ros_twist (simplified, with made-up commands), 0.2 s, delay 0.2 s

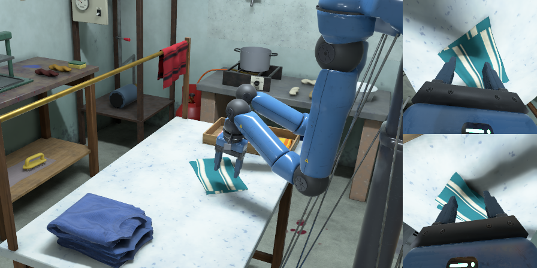R 425 -90 57, 13 9 -99, -99 7 -12, 62. L 391 62 59, 11 -5 -99, 99 -5 11, 62. Base. Camera -20 1345 759, 34 -85 -39, -92 -39 5

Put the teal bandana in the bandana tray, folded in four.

right_twist: {linear: {x: -0.017, y: 0.031, z: -0.007}, angular: {x: 0.07, y: 0.09, z: -0.60}}
right_gripper: {position: 0.065}
left_twist: {linear: {x: 0.080, y: 0.000, z: -0.006}, angular: {x: 0.04, y: 0.05, z: -0.61}}
left_gripper: {position: 0.067}
cmd_vel: {linear: {x: 0.000, y: 0.000}, angular: {z: 0.00}}
